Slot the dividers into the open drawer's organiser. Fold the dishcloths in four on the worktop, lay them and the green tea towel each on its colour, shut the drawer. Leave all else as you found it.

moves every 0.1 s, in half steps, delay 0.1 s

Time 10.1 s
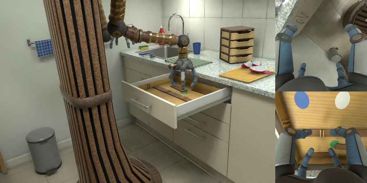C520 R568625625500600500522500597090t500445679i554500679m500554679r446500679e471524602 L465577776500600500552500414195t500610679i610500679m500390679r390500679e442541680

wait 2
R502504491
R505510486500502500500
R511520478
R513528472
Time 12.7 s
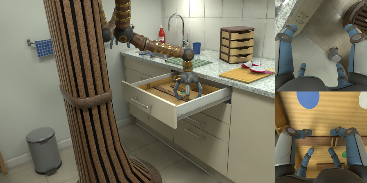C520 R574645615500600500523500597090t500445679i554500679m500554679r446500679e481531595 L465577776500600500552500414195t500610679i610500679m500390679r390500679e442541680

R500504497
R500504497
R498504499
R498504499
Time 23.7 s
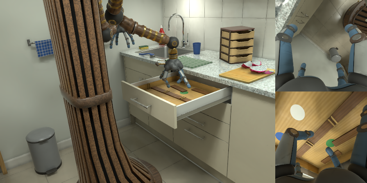C520 R556629644500600500585500553060t500458674i646500658m500537668r354500658e468508618 L465577776500600500552500414195t500610679i610500679m500390679r390500679e442541680

Rt500507501i496500503m500488494r505500504
Rt500503495i501500499m500501500r500500499
R498500496t500504497i500500501m500498499r501500501
R498502496t500499495i502500498m500507503r497500498
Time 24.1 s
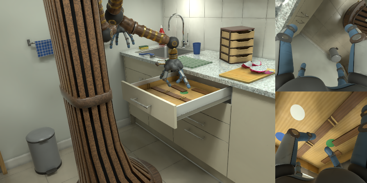C520 R556629644500600500585500553051t500463671i645500658m500533666r356500658e468508618 L465577776500600500552500414195t500610679i610500679m500390679r390500679e442541680

R500502497t500499497
R500502497i501500499
R500502497
R500504497
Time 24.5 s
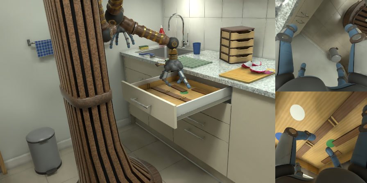C520 R556630644500600500585500553055t500462668i646500657m500537668r354500658e468508618 L465577776500600500552500414195t500610679i610500679m500390679r390500679e442541680

R500504497
R500504497e508498506
R498506499
R498506499
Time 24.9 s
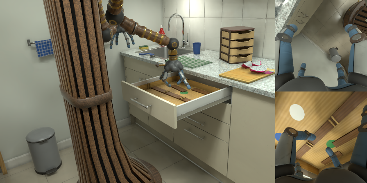C520 R556632644500600500585500553056t500462668i646500657m500537668r354500658e469508619 L465577776500600500552500414195t500610679i610500679m500390679r390500679e442541680

R498504496
R498504496
R500506497
R500506497
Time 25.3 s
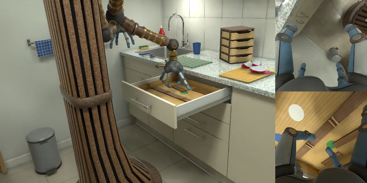C520 R555633644500600500585500553056t500462668i646500657m500537668r354500658e469509618 L465577776500600500552500414195t500610679i610500679m500390679r390500679e442541680

R500504497
R500504497
R500506497
R500506497
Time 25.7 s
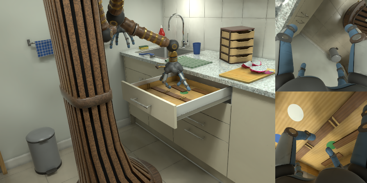C520 R555634644500600500585500553056t500462668i646500657m500537668r354500658e470509618 L465577776500600500552500414195t500610679i610500679m500390679r390500679e442541680

R498506496
R500504497
R500504497
R500504497
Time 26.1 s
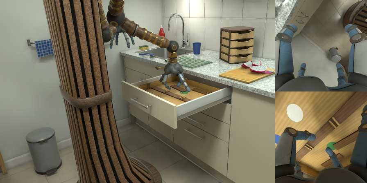C520 R555636644500600500585500553056t500462668i646500657m500537668r354500658e470510617 L465577776500600500552500414195t500610679i610500679m500390679r390500679e442541680

R500506497
R500506497
R500504497
R498504496
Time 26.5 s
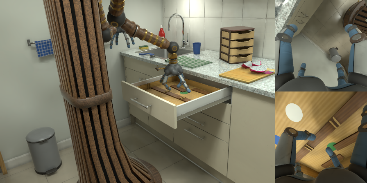C520 R555637644500600500585500553056t500462668i646500657m500537668r354500658e471511617 L465577776500600500552500414195t500610679i610500679m500390679r390500679e442541680

R497506498
R498506499
R500504497
R500504497
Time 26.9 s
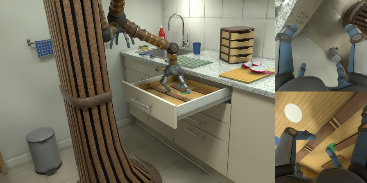C520 R555639644500600500585500553056t500462668i646500657m500537668r354500658e472511617 L465577776500600500552500414195t500610679i610500679m500390679r390500679e442541680

R500506497
R500506497
R500504497
R500504497
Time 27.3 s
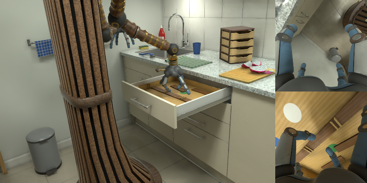C520 R555640644500600500585500553056t500462668i646500657m500537668r354500658e472512616 L465577776500600500552500414195t500610679i610500679m500390679r390500679e442541680

R500504497
R500504497
R500504497
hold
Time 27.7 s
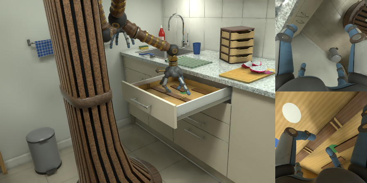C520 R555641644500600500585500553056t500462668i646500657m500537668r354500658e473513616 L465577776500600500552500414195t500610679i610500679m500390679r390500679e442541680

R500500497
R498500496
hold
R498500499
hold
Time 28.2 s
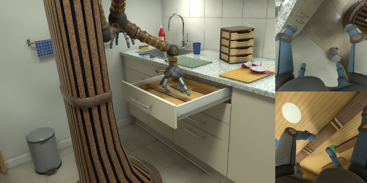C520 R555642643500600500585500553056t500462668i646500657m500537668r354500658e473513615 L465577776500600500552500414195t500610679i610500679m500390679r390500679e442541680

hold
hold
R498502496t500502499m500499500
R498506496502500501500t500504497i498500502m500496498r501500501
R498510496t500502498i501500500m500498498r500500499
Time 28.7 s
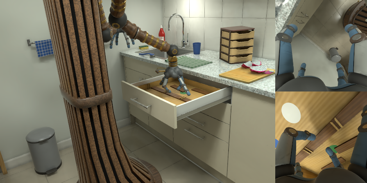C520 R555642643500600500585500553055t500463668i646500657m500537668r354500658e473513615 L465577776500600500552500414195t500610679i610500679m500390679r390500679e442541680

R496512495500498500500t500502499i499500501m500497499r501500500
R496512495t500504498i495500504m500494497r503500503
R496512495500498500500t500506497i491500507m500491496r505500504
R498510496t500497501i505500496m500503500r495500496
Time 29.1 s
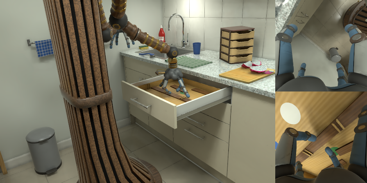C520 R555645643500600500584500554047t500467665i642500661m500533666r359500662e474515614 L465577776500600500552500414195t500610679i610500679m500390679r390500679e442541680

R498508496502498501500t500495502i511500491m500506501
Rr494500495
Ri504500496
Rt500501498
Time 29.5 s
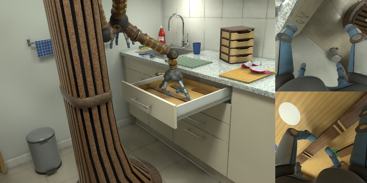C520 R554647643499600500584500555051t500464666i646500658m500535665r355500658e475516613 L465577776500600500552500414195t500610679i610500679m500390679r390500679e442541680

Rt500500499
Rt500499500
R500500497t500499501
R500502497
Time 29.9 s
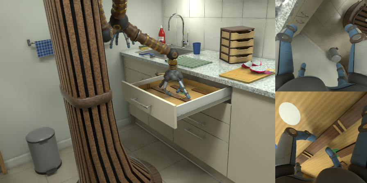C520 R554647643499600500584500555052t500464665i646500657m500536665r354500658e475516613 L465577776500600500552500414195t500610679i610500679m500390679r390500679e442541680

R500502497
R500502497
hold
R498502499
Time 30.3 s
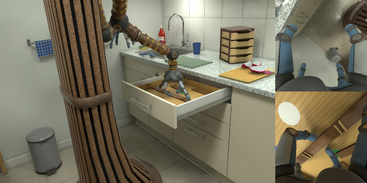C520 R554648643499600500584500555052t500464665i646500657m500536665r354500658e475516613 L465577776500600500552500414195t500610679i610500679m500390679r390500679e442541680

hold
R500502497
hold
R500500497
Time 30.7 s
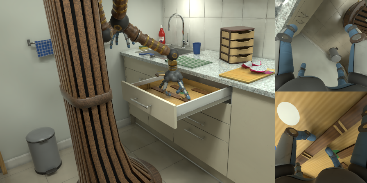C520 R554648643499600500584500555052t500464665i646500657m500536665r354500658e475516613 L465577776500600500552500414195t500610679i610500679m500390679r390500679e442541680

R498500499
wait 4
R500500497
R500502497
R500502497
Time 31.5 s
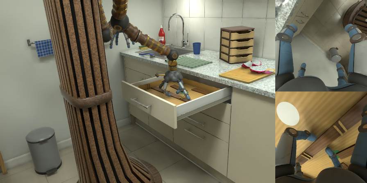C520 R554649643499600500584500555052t500464665i646500657m500536665r354500658e476516613 L465577776500600500552500414195t500610679i610500679m500390679r390500679e442541680

R500502497
R500502497
R500502497
R500502497
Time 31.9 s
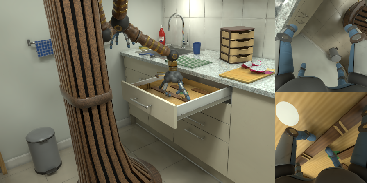C520 R554650643499600500584500555052t500464665i646500657m500536665r354500658e476517613 L465577776500600500552500414195t500610679i610500679m500390679r390500679e442541680

R500502497
R500502497
hold
R500502497
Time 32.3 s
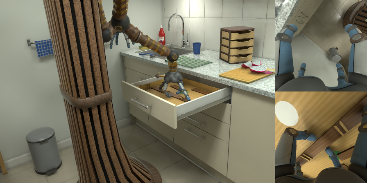C520 R554650643499600500584500555052t500464665i646500657m500536665r354500658e477517612 L465577776500600500552500414195t500610679i610500679m500390679r390500679e442541680

hold
R500502497r501500501
hold
Rt500500501
R500500497
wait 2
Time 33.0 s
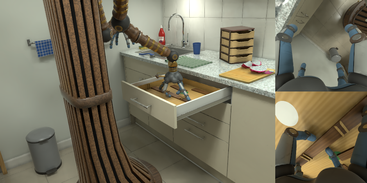C520 R554651643499600500584501555051t500465665i646500657m500536665r354500658e477517612 L465577776500600500552500414195t500610679i610500679m500390679r390500679e442541680

hold
Rt500505498m500495498r500500499
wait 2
Rt500501499m500502500r499500499
hold
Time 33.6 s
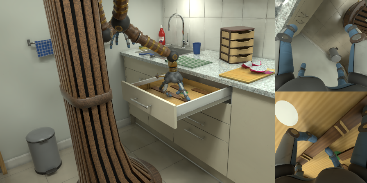C520 R554651643500600500584500555044t500469663i646500657m500533664r356500659e477517612 L465577776500600500552500414195t500610679i610500679m500390679r390500679e442541680

hold
R498500499t500501500
hold
Rt500501500
Rt500503500
Rt500506500
Rt500506500
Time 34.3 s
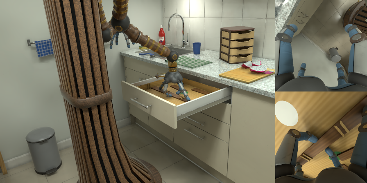C520 R554651643500600500584500555044t500471663i646500657m500535664r356500659e477517612 L465577776500600500552500414195t500610679i610500679m500390679r390500679e442541680

Rt500501499m500498499
Rt500501498i496500504m500494498r501500501
Ri492500506m500494497r505500504
R500502497t500502499i492500506m500494497r507500506
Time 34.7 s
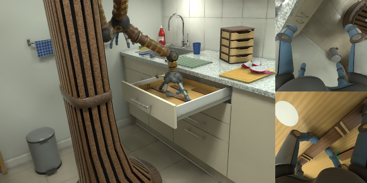C520 R554651643500600500584500555041t500474663i646500658m500534664r356500659e477517612 L465577776500600500552500414195t500610679i610500679m500390679r390500679e442541680

Rt500502499i492500506r508500506
Rt500503499i492500506r508500506
hold
R498504499t500504498i492500506m500496498r507500505
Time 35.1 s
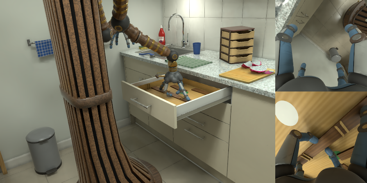C520 R554650643500600500584500555039t500474662i642500661m500532663r359500662e477517612 L465577776500600500552500414195t500610679i610500679m500390679r390500679e442541680

R498504499502500501500
hold
R498502499t500505497m500495497r507500505
Rr508500506
Ri492500506r508500506
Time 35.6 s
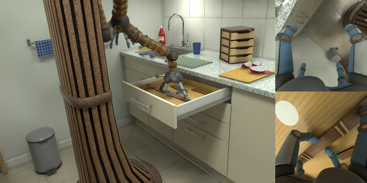C520 R554650643500600499584500555038t500475663i641500661m500532663r362500664e476517612 L465577776500600500552500414195t500610679i610500679m500390679r390500679e442541680

hold
Rr508500506
Rm500495498
hold
R498500499t500502499i496500503m500497499r502500502
R503492500505498504500t500500499i501500500m500500499r499500500
R504490501505496504500t500499500i501500499m500501500
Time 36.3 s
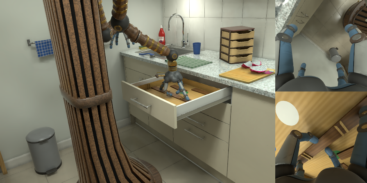C520 R554649643500600500583500555037t500475663i640500663m500532663r363500665e476517613 L465577776500600500552500414195t500610679i610500679m500390679r390500679e442541680

R503492500503490502500t500497500i501500499m500503501r501500501
R500496497502486501500t500497501m500504503r499500500
R500498497503484500500t500492500i500500499m500504504r497500497
R500500497503484500500m500501501r494500495
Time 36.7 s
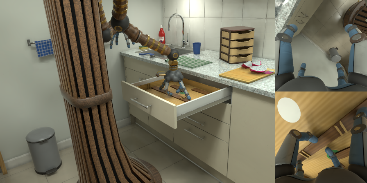C520 R555648643499600501579500562043t500472663i636500666m500535665r362500665e476517612 L465577776500600500552500414195t500610679i610500679m500390679r390500679e442541680

R498500496500484500500i505500496m500499498r495500496
R498500499500486500500m500498497
R500500500500490500500r495500495
R500500497500494500500i506500495r496500496
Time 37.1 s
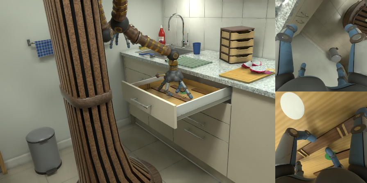C520 R555648643499600501571500571049t500466663i637500666m500534663r358500661e476519610 L465577776500600500552500414195t500610679i610500679m500390679r390500679e442541680

Rr496500496
Ri505500496
R500498497i505500496
Ri505500496
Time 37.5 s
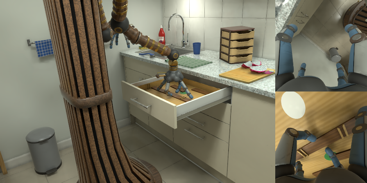C520 R555649643499600501570500571049t500466663i640500663m500534663r359500662e475519610 L465577776500600500552500414195t500610679i610500679m500390679r390500679e442541680

Ri505500495
R500500497500498500500i504500496
R500502497500496500500i504500496
R500504497498494499500i503500497
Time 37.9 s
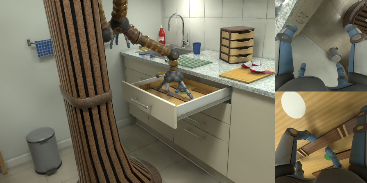C520 R555649643499600501569500572049t500466663i642500661m500534663r359500662e476519610 L465577776500600500552500414195t500610679i610500679m500390679r390500679e442541680

R500504497498494499500
R500502497501496498500
R500500497501496498500i503500497
Ri503500497
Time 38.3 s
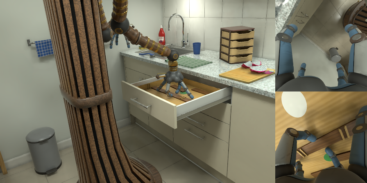C520 R555650643500600500566500575049t500466663i640500663m500534663r359500662e476520609 L465577776500600500552500414195t500610679i610500679m500390679r390500679e442541680

Ri503500497
Ri503500497
Ri503500497
hold
R498500499i505500496
R498502499i506500495
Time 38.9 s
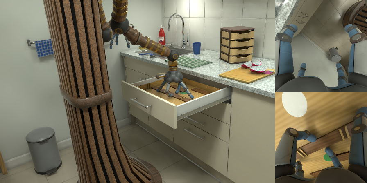C520 R555650643500600500566500575049t500466663i637500665m500534663r359500662e476520608 L465577776500600500552500414195t500610679i610500679m500390679r390500679e442541680

R500502497
R500502497i505500496
R500502497i505500496
R500502497i505500496
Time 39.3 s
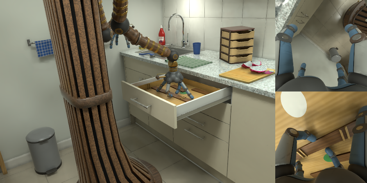C520 R555651643500600500566500575049t500466663i642500661m500534663r359500662e476521608 L465577776500600500552500414195t500610679i610500679m500390679r390500679e442541680

R500502497i504500496
R500502497
R500502497i503500497
R500502497i503500497
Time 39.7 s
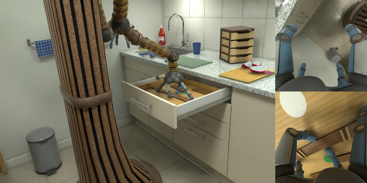C520 R555651643500600500566500575049t500466663i642500661m500534663r359500662e476521608 L465577776500600500552500414195t500610679i610500679m500390679r390500679e442541680

R500502497
R500504497
Ri503500497
R498502496t500500501
Ri503500497
Rt500500502i503500497
Ri503500497m500500502
R500502497i506500495
Ri507500494
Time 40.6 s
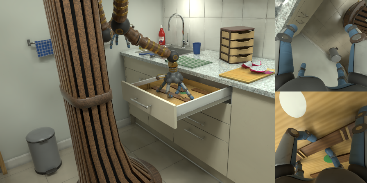C520 R555651643500600500566500575048t500467663i639500663m500534663r359500662e477521608 L465577776500600500552500414195t500610679i610500679m500390679r390500679e442541680

Ri505500496m500501501
Rt500504500i503500497m500501500
R500502497
hold
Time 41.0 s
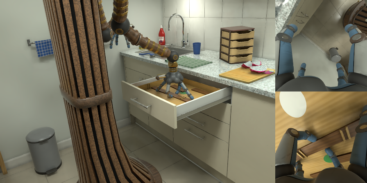C520 R555651643500600500566500575047t500468663i645500659m500534663r359500662e477521608 L465577776500600500552500414195t500610679i610500679m500390679r390500679e442541680

Rt500498500m500498499
Rt500499499i496500504m500494497r498500498
Rt500501498i493500506m500492496r503500502
Rt500502499i493500506m500494497r506500505
R498502496t500503498i492500506m500495498r507500505
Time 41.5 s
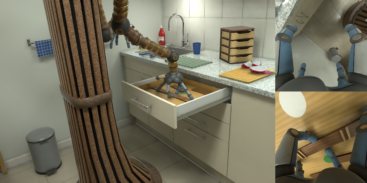C520 R555652643500600500566500575043t500468662i643500660m500531662r360500663e477521608 L465577776500600500552500414195t500610679i610500679m500390679r390500679e442541680

Ri492500506r507500505
Rr508500506
Ri492500506
hold
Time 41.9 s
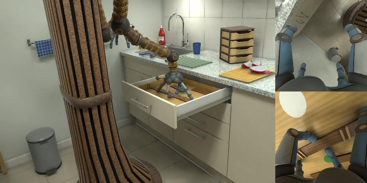C520 R555651643500600500566500575043t500468662i639500663m500531662r362500665e477521608 L465577776500600500552500414195t500610679i610500679m500390679r390500679e442541680

R500502497i492500506r508500506
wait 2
Ri492500506
Rr508500505
hold
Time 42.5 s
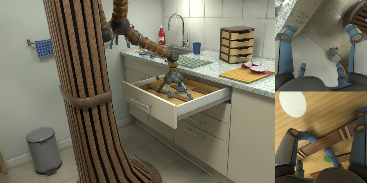C520 R555651643500600500566500575043t500468662i638500665m500531662r363500666e476521608 L465577776500600500552500414195t500610679i610500679m500390679r390500679e442541680

Ri491500506
R500502497
R500498497
R498494496r508500505
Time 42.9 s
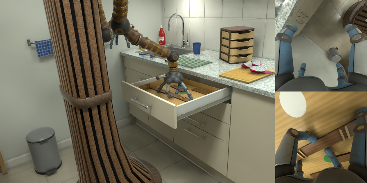C520 R555651643500600500566500575043t500469662i636500666m500531662r364500666e476521608 L465577776500600500552500414195t500610679i610500679m500390679r390500679e442541680

R498492496i492500505r508500505
R498488499i492500505r508500505
R498486499i492500505r508500505
R500484497i492500505m501495498r508500505
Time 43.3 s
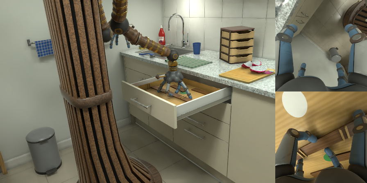C520 R555649643500600500566500575043t500469662i628500671m499531662r372500671e475521608 L465577776500600500552500414195t500610679i610500679m500390679r390500679e442541680

R500484497i493500504r508500504
R498486499
R500488497t500504498m502495497r505499502
R500492497r505499502
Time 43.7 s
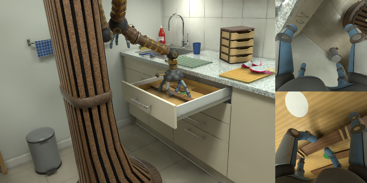C520 R555646643500600500566500575043t500469662i621499675m499531662r381501675e473520609 L465577776500600500552500414195t500610679i610500679m500390679r390500679e442541680

R500496497
hold
hold
R500494497
R500488497
